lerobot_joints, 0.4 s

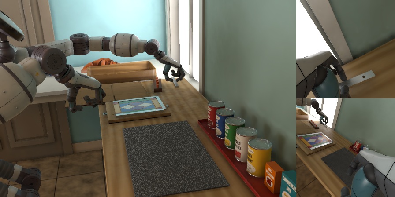R joints 147 105 -84 130 104 -75 14, 480 -442 221, -4 17 -98, 96 28 1, 18, tips 24 31 134, 25 86 135, 9 54 92. L joints 129 34 -99 60 90 -47 25, 1038 219 54, -1 -16 -99, -99 11 -1, 4, tips 24 -39 133, 28 -74 136, 9 -54 82. Torso joints 294. Camera 448 -1509 641, 22 91 -35, 97 -26 -6
{"right_j1.pos": 146.8, "right_j2.pos": 105.3, "right_j3.pos": -84.2, "right_j4.pos": 129.8, "right_j5.pos": 104.5, "right_j6.pos": -75.0, "right_j7.pos": 14.4, "right_grip.pos": 16, "right_thumb_x.pos": 24.2, "right_thumb_y.pos": 31.0, "right_thumb_z.pos": 133.6, "right_index_x.pos": 25.2, "right_index_y.pos": 85.7, "right_index_z.pos": 135.2, "right_middle_x.pos": 8.7, "right_middle_y.pos": 54.1, "right_middle_z.pos": 92.5, "left_j1.pos": 129.0, "left_j2.pos": 33.8, "left_j3.pos": -99.1, "left_j4.pos": 59.9, "left_j5.pos": 90.0, "left_j6.pos": -47.0, "left_j7.pos": 24.8, "left_grip.pos": 4, "left_thumb_x.pos": 23.9, "left_thumb_y.pos": -39.4, "left_thumb_z.pos": 133.3, "left_index_x.pos": 27.5, "left_index_y.pos": -73.7, "left_index_z.pos": 135.6, "left_middle_x.pos": 9.0, "left_middle_y.pos": -54.4, "left_middle_z.pos": 81.8, "t1.pos": 294.0}

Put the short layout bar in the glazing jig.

{"right_j1.pos": 146.9, "right_j2.pos": 105.3, "right_j3.pos": -84.1, "right_j4.pos": 129.8, "right_j5.pos": 104.5, "right_j6.pos": -75.1, "right_j7.pos": 14.4, "right_grip.pos": 16, "right_thumb_x.pos": 24.3, "right_thumb_y.pos": 31.1, "right_thumb_z.pos": 133.6, "right_index_x.pos": 25.2, "right_index_y.pos": 86.0, "right_index_z.pos": 135.3, "right_middle_x.pos": 8.7, "right_middle_y.pos": 54.1, "right_middle_z.pos": 92.6, "left_j1.pos": 135.2, "left_j2.pos": 42.0, "left_j3.pos": -104.0, "left_j4.pos": 85.4, "left_j5.pos": 78.2, "left_j6.pos": -48.7, "left_j7.pos": 47.7, "left_grip.pos": 0, "left_thumb_x.pos": 25.1, "left_thumb_y.pos": -48.0, "left_thumb_z.pos": 129.7, "left_index_x.pos": 27.9, "left_index_y.pos": -66.0, "left_index_z.pos": 131.9, "left_middle_x.pos": 9.0, "left_middle_y.pos": -54.9, "left_middle_z.pos": 79.4, "t1.pos": 292.9}
